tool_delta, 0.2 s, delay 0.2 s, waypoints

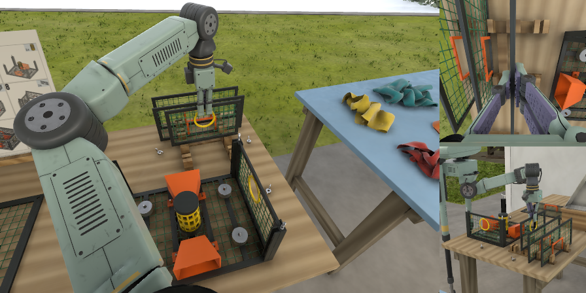R -49 374 560, 0 100 4, 27 4 -96, 5. Base. Head -24 44. Camera 549, 0 69 72, 100 0 0

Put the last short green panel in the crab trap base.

R440557442499499465495 B500499500 E495500
